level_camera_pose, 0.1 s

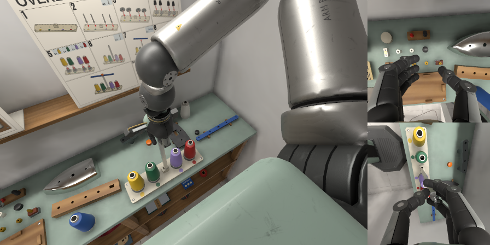R -77 466 304, -9 98 15, -54 -18 82, 5, tips 0 -7 144, 23 -1 144, 0 16 147, -23 1 144. L -642 602 114, -12 95 27, 91 0 41, 39, tips 0 29 145, 23 -28 146, 0 -28 146, -23 -28 147. Base. Camera 753, 0 78 63, 100 0 0
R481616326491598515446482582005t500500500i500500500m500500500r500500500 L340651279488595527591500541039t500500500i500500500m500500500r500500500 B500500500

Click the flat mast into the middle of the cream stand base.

R480617325490598515446482582000t500508496i500501500m500487495 L340650279488595527591500541040r500501500
